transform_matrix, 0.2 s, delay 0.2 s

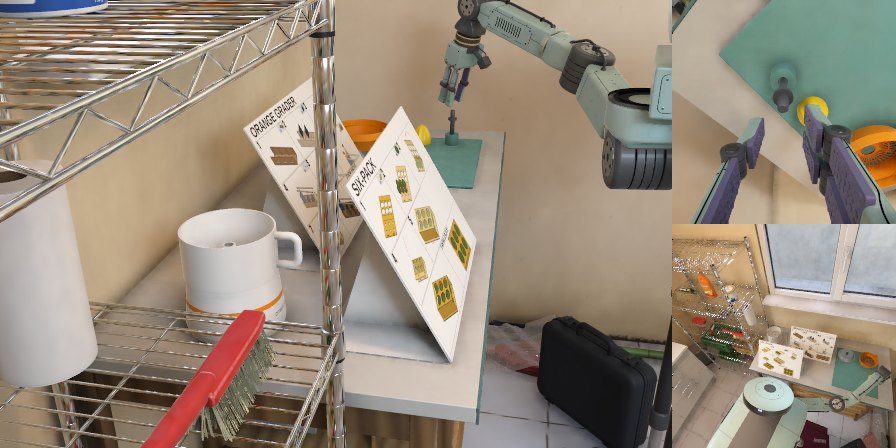R 694 -560 141, 23 -13 -96, 50 86 0, 36. Base. Camera 249 1270 602, 36 -84 -40, -92 -39 -3
matrix: -0.832 0.503 0.234 0.694 0.485 0.864 -0.135 -0.560 -0.270 0.001 -0.963 0.141; gripper: 0.036
base: 0.000 0.000 0.000

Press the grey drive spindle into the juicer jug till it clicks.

matrix: -0.831 0.505 0.234 0.693 0.485 0.863 -0.139 -0.560 -0.272 -0.001 -0.962 0.135
